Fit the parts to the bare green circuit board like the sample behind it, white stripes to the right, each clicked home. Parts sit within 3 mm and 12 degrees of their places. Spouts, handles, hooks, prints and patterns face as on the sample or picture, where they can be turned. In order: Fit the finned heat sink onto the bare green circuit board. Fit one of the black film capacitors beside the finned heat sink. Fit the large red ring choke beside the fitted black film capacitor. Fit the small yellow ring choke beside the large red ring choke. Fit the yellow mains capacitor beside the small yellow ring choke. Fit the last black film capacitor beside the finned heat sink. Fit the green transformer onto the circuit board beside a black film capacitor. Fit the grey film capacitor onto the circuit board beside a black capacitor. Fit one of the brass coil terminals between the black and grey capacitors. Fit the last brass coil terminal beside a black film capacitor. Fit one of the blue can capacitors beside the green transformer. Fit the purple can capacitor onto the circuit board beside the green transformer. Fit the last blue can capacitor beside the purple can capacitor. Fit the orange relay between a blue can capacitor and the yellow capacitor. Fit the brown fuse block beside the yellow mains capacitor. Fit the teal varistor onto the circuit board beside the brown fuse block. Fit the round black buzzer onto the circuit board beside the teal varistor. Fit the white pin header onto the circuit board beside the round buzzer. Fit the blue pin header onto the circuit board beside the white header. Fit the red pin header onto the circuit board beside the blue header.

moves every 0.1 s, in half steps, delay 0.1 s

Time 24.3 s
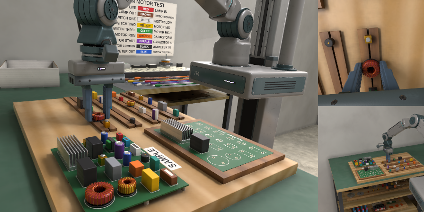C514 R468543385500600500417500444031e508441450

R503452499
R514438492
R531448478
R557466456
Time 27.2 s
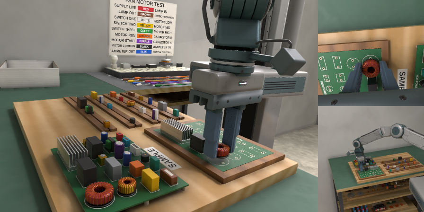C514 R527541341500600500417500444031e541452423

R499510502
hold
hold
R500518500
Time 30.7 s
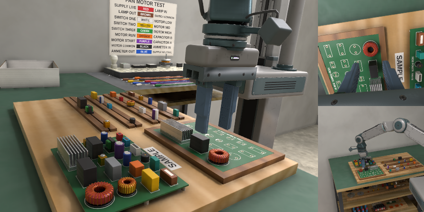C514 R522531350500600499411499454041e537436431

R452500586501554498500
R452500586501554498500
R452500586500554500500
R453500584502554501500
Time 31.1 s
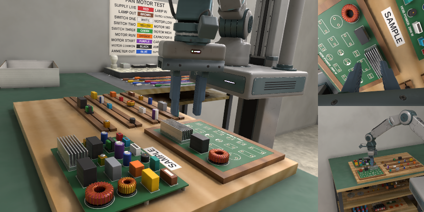C514 R512531367500600499400500491033e534424441

R453498584500554500500
R451500583500554500500
R452500586500554500500
R455500585501554498500
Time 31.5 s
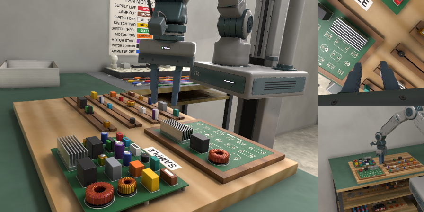C514 R502531384500600499405500530033e532417449

R453498584501554498500
R451500583502554501500
R453502584502554501500
R455502580500552500500
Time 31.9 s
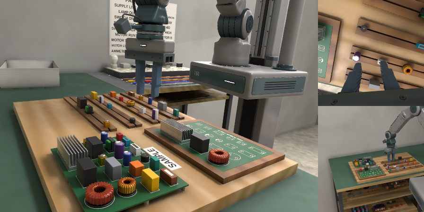C514 R493531402500600500423500564033e531412456

R459508573500542500500
R464514560500530500500
R478522540500516500500
R487524523
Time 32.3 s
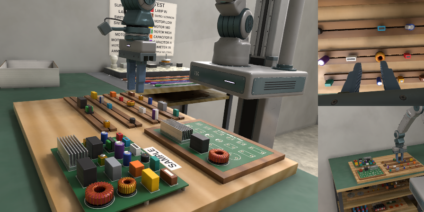C514 R485533416500600500444500583033e528411460

R497516510
R499506502
hold
hold
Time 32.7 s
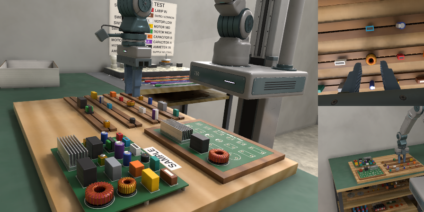C514 R484536418500600500444500583033e527412460

R497516498500498500500
R494532499
R496538500501498498500
R498530499
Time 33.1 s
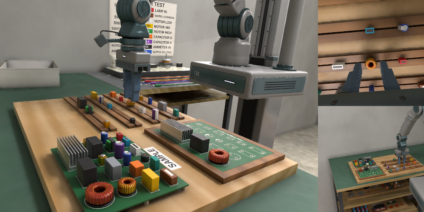C514 R483541418500600500443500583033e524415458

R500518500
hold
hold
R500498500500500500467
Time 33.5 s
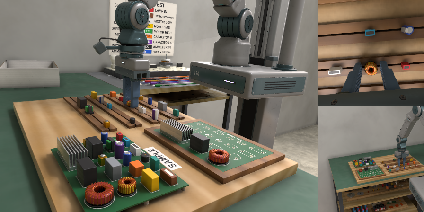C514 R483543417500600500443500582033e523416457

hold
R500500500
hold
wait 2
R500476500
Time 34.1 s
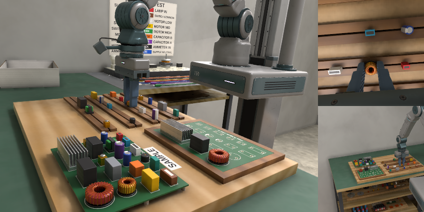C514 R483543417500600500443500582021e523416457

R505452496
R517438478
R533446457
R548466431
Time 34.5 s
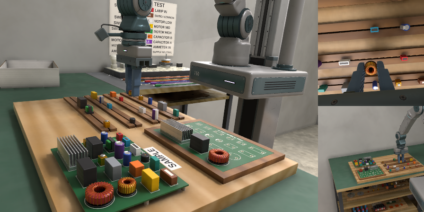C514 R486533413500600500443500582021e529411458

R559486414
R566498406
R569500406
R569500406499500502500
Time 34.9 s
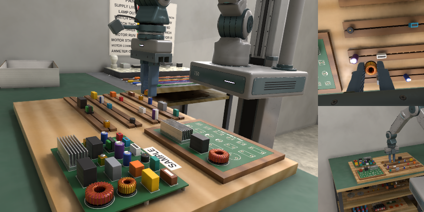C514 R499531395501600500443500582021e536414450

R569500406
R567500405
R567500405
R566500406
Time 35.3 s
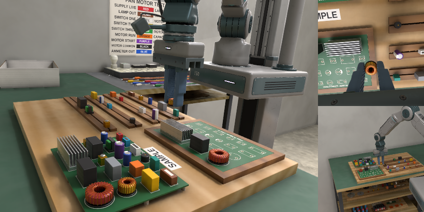C514 R513531375500600500443500582021e544420439

R568500407500502500500
R564502410
R560504417
R551508430
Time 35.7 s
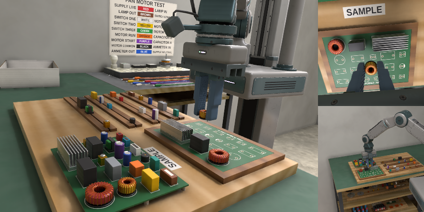C514 R527531356500600501444499583021e551430430

R540510445
R526514462
R515514477
R508510490
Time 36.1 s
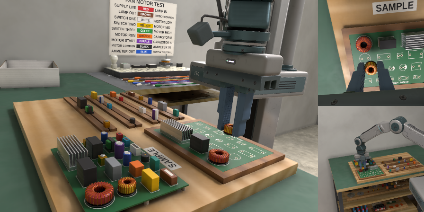C514 R533534347500600501444500583021e554437425

hold
hold
hold
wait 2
R501510498
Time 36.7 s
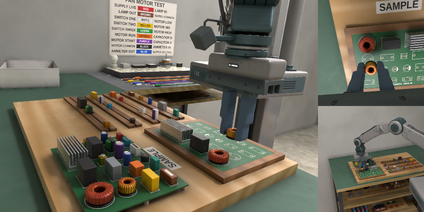C514 R533535347500600500444500583021e554438424

R501520494
R502526492500498500500
R503524495
R504522497
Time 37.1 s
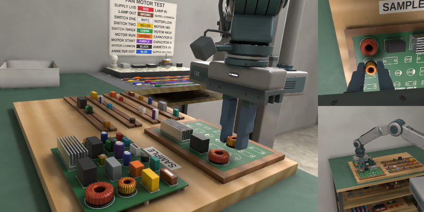C514 R534539346500600501444500583021e554442423

R501518498497500501500
R501514498
R500510500
hold
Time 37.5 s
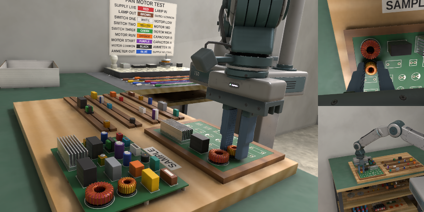C514 R534542346500600499444500583021e554443422

hold
hold
R498514499
R498528499
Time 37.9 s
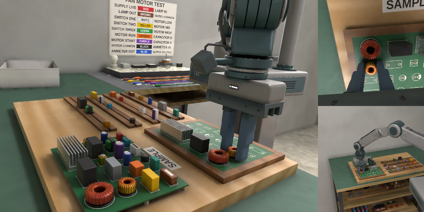C514 R534542346500600500444501583021e554443422

R498542499
R498552499
R500554500
hold
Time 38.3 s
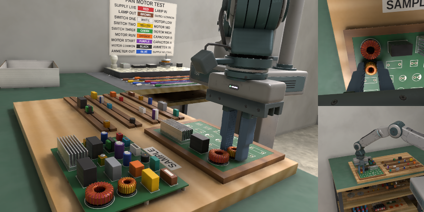C514 R534543346500600499444501583021e554444422

R497506494
hold
hold
hold
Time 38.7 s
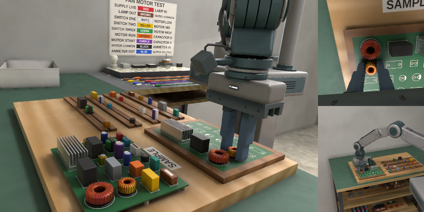C514 R534543346500600500444501583021e553444422

hold
R498506495
R499504497
hold
R500502500
